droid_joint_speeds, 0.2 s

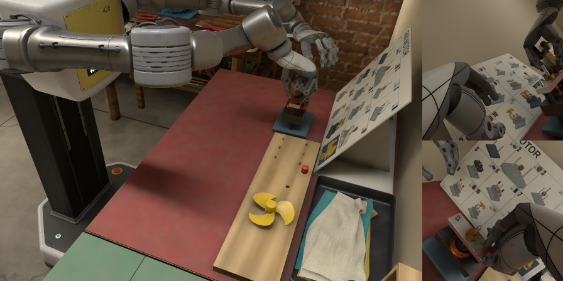R joints 98 29 -90 100 60 -64 83, 660 123 124, 0 0 -100, 94 34 0, 7, tips 17 39 134, 26 62 135, 6 63 135, -11 47 60. L joints 26 68 -18 102 124 -27 -43, 690 325 119, 45 -58 -69, -54 43 -72, 39, tips 14 -23 134, 25 -79 136, 7 -79 135, -11 -80 132. Torso joints 563. Base. Camera 785 -778 677, -30 72 -63, 92 39 1

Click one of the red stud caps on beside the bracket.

[-0.01, -0.01, -0.01, -0.01, -0.02, 0.00, 0.01, 1.00, -0.005, 0.004, -0.002, 0.000, 0.000, 0.000, 0.000, 0.000, 0.000, 0.000, 0.000, 0.000, 0.00, 0.00, 0.00, 0.00, 0.00, 0.00, 0.00, 0.62, 0.000, 0.000, 0.000, 0.000, 0.000, 0.000, 0.000, 0.000, 0.000, 0.000, 0.000, 0.000, 0.000, 0.000, 0.000, 0.00]
